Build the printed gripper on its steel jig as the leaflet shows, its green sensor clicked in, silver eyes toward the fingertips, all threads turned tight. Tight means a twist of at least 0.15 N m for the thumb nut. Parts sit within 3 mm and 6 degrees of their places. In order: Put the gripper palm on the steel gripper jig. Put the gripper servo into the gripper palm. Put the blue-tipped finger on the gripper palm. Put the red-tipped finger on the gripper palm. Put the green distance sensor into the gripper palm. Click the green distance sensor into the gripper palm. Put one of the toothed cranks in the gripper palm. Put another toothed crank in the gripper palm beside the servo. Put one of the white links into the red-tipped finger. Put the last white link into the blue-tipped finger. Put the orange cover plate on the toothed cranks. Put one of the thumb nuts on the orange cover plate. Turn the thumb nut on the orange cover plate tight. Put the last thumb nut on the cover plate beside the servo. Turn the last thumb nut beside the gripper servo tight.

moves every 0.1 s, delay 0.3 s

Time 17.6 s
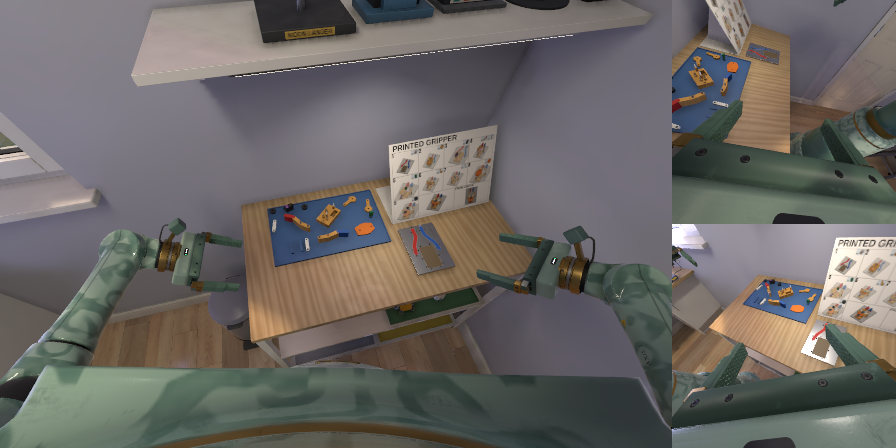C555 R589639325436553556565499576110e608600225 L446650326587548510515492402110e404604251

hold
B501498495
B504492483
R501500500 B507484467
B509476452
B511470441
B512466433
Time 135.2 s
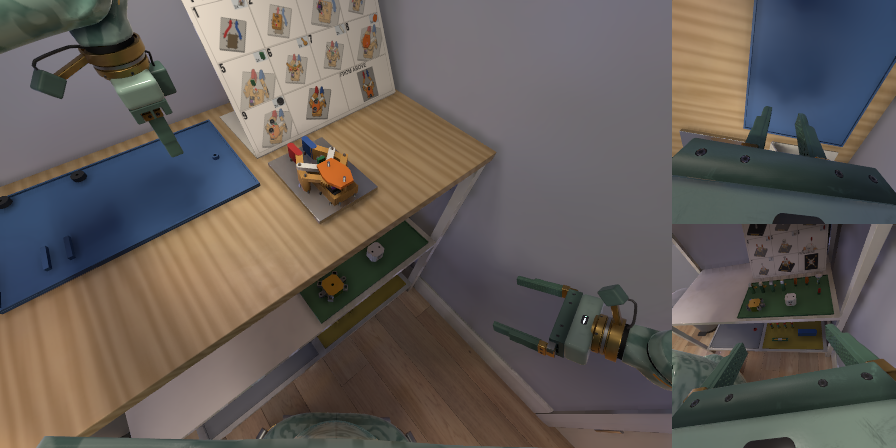C555 R588637298436553556565499576110e628572204 L431580347500600499437501577034e388530288

L457507503500472501500
L457508502500472501500
L457508502500473500500
L457509502501473500500
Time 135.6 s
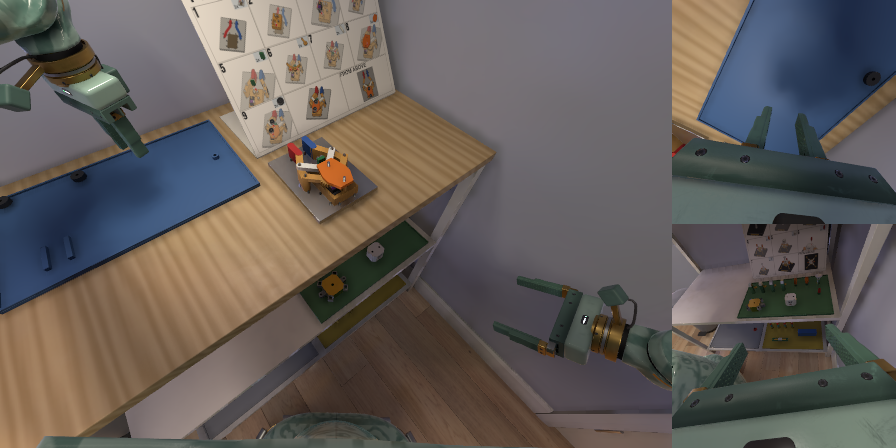C555 R588637298436553556565499576110e628572204 L412582348501600499411501546034e382531282

L458511503501473500500
L461512502500475501500
L464513502500477501500
L470514502501481500500
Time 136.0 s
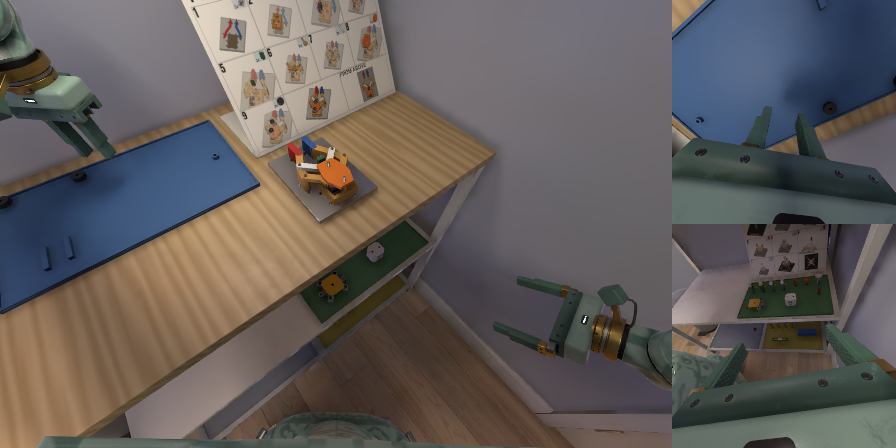C555 R588637298436553556565499576110e628572204 L394586349501600499400501507034e379533278

L477514501501485500500
L485513500500490501500
L492511501500495501500
L497506500
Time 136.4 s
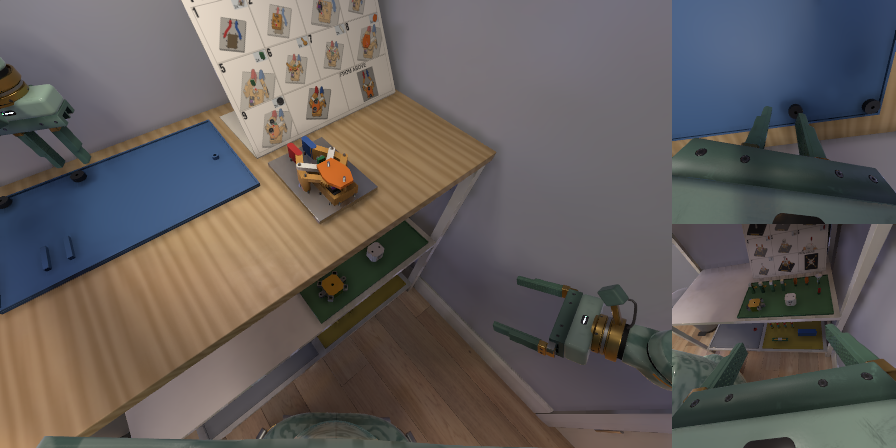C555 R588637298436553556565499576110e628572204 L378593350501600500405501470034e379536278

hold
hold
L500499500
L500500500
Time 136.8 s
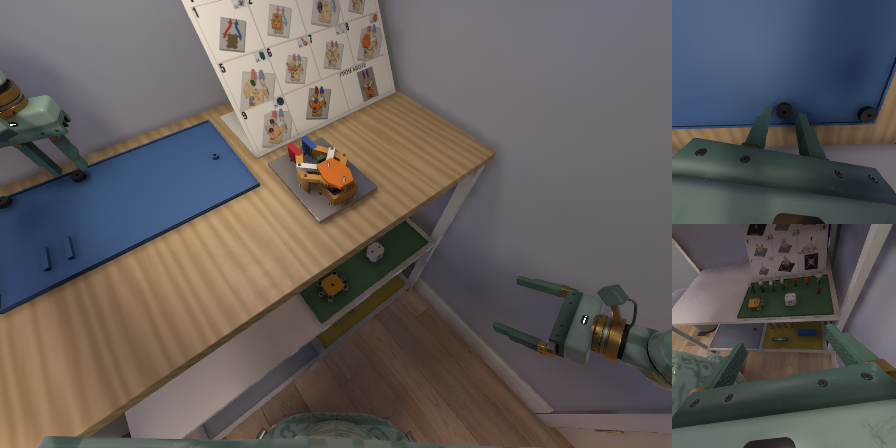C555 R588637298436553556565499576110e628572204 L374597351501600500407501464034e379537278

L500505500500499500500
L500509500
L500510500
L500508500
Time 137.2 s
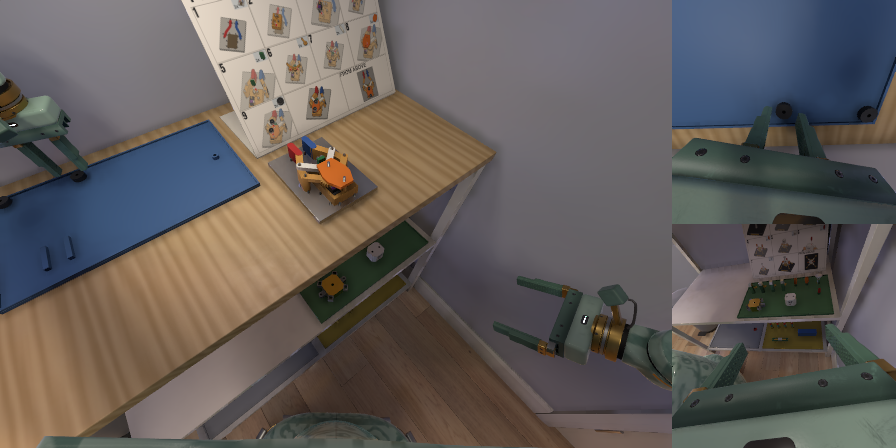C555 R588637298436553556565499576110e628572204 L374598351501600500407500463034e379537279

hold
L500500500500500500466
hold
hold
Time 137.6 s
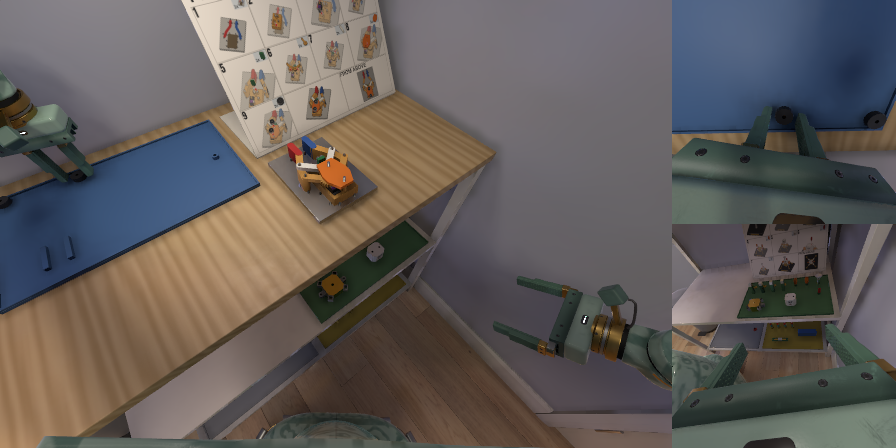C555 R588637298436553556565499576110e628572204 L374601351501600500407500463034e380539279

hold
L500498499
L502492499
L506484499
L516478499500499500500
L527475499500497500500
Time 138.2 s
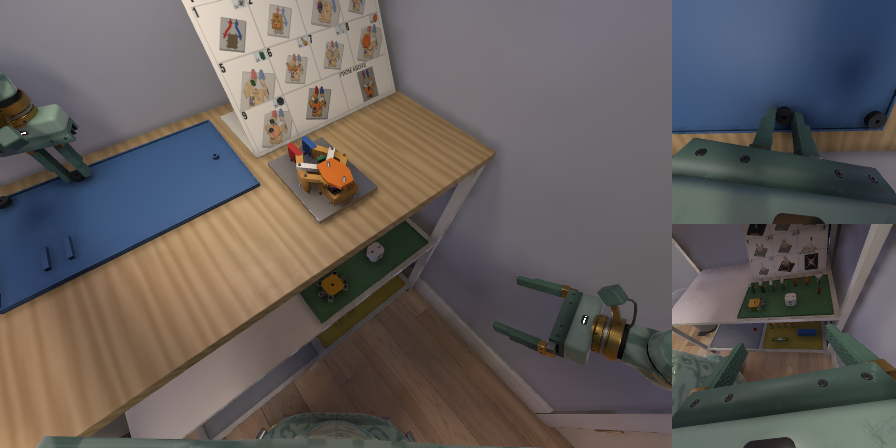C555 R588637298436553556565499576110e628572204 L374601351501600500407500463024e380539279

L540475499500496500500
L550476498500495499500
L555480498500495499500
L558483498499494500500
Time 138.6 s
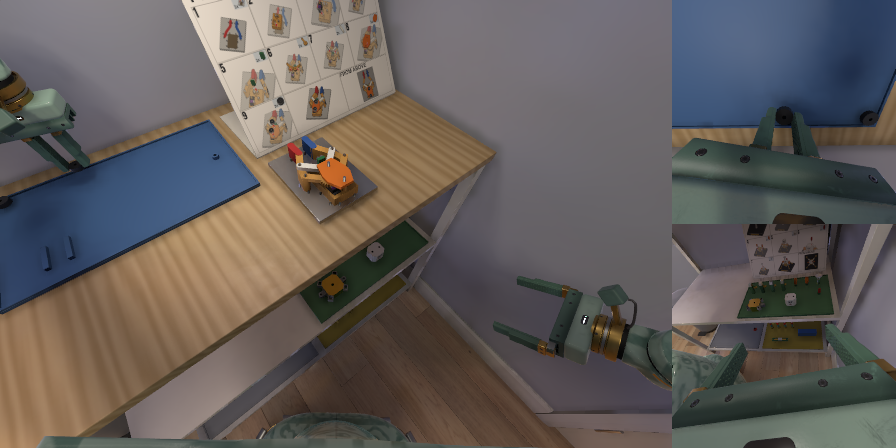C555 R588637298436553556565499576110e628572204 L381593351500600500408500461024e379535278

L559486498499494500500e513487514
L560487498500494499500e515485515
L560489498500494499500
L560491498500494499500
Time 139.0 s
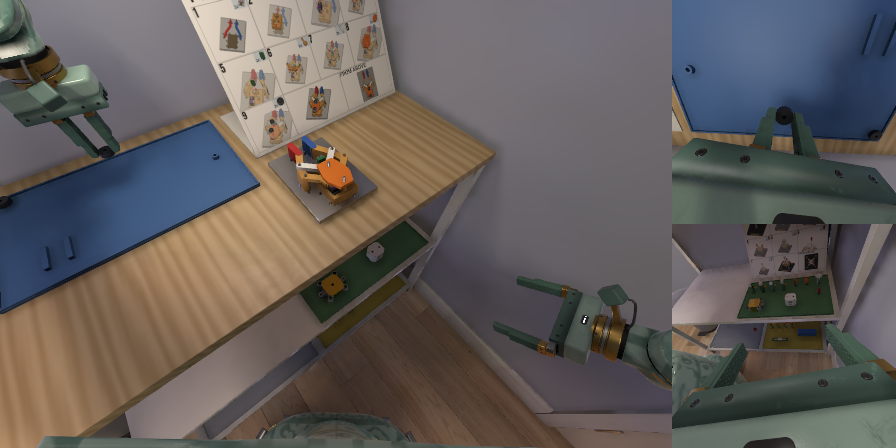C555 R588637298436553556565499576110e628572204 L403584350500600500411500454024e381531280

L560493498500495499500
L560494498500495499500
L560494498500494500500
L560495498500494500500
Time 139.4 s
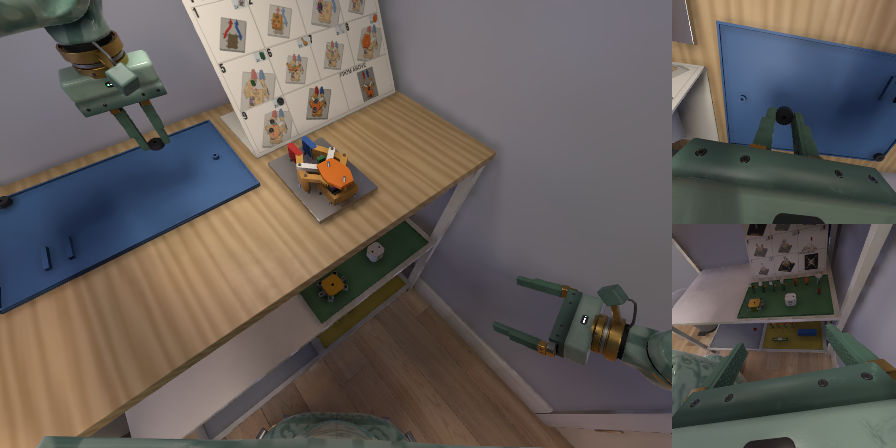C555 R588637298436553556565499576110e628572204 L431579349500600500416500445024e391524290

L560497497500494499500
L560499497500494499500
L559500498500494499500
L559501498500494500500
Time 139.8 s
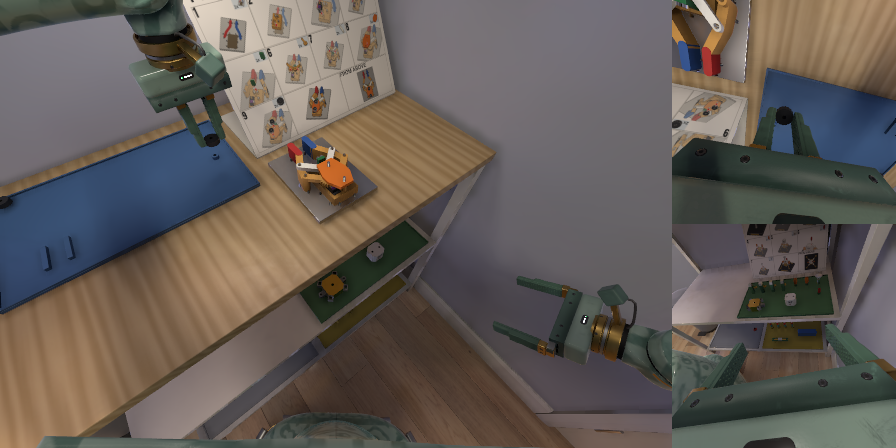C555 R588637298436553556565499576110e628572204 L453577348500600500420500439024e402520297

L556504498501495500500
L551506498501495499500
L541509499501496499500
L531511499501497499500
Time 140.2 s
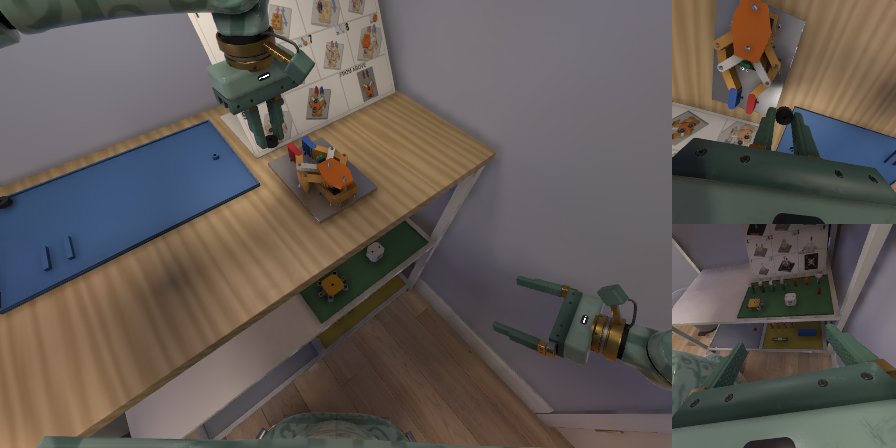C555 R588637298436553556565499576110e628572204 L478577347500600499426499432024e421518304

L520512499
L510511500
L503507500
L500502500500500500500
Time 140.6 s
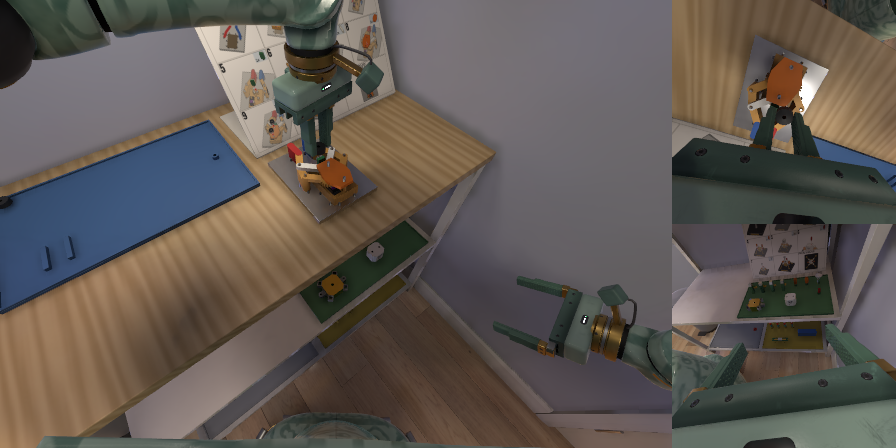C555 R588637298436553556565499576110e628572204 L497581346500600500431500428024e436519307

hold
L500499499
L500500499
L500502500
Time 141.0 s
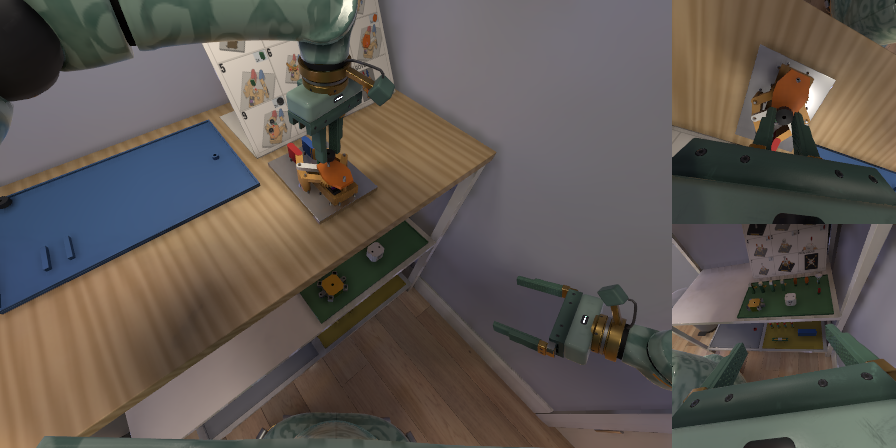C555 R588637298436553556565499576110e628572204 L500584346500600500431500428024e438521308

L499504500499499500500
L499505500
L500504499
L500504499
L500504499
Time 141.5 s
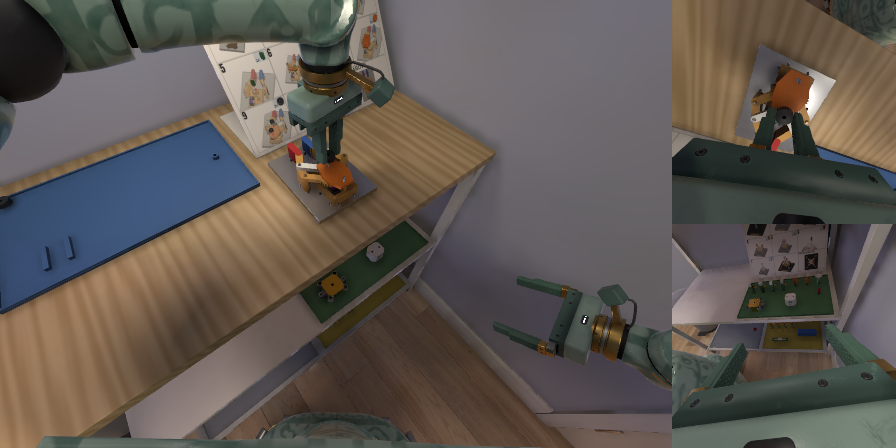C555 R588637298436553556565499576110e628572204 L499586346500600499432500427024e438522308

L500504500
L500504500
hold
hold
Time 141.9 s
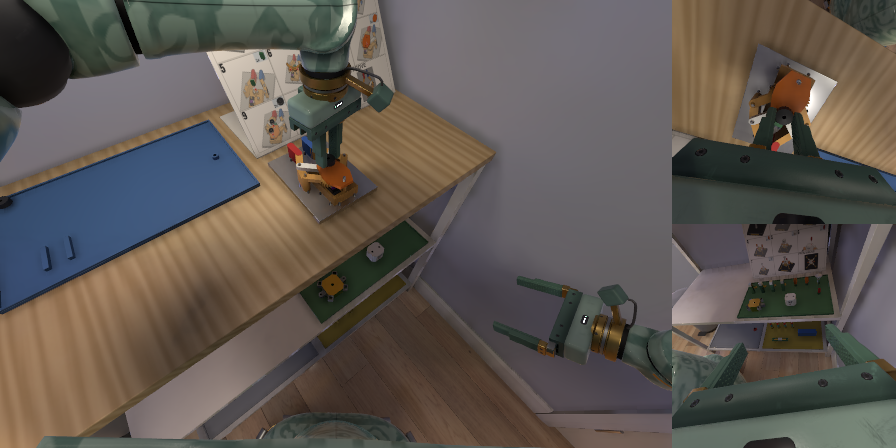C555 R588637298436553556565499576110e628572204 L499587346500600499432500427024e438523308

L500501500500524500500
L500501500500547500500
L500501500500556500500
L500501499500557500500
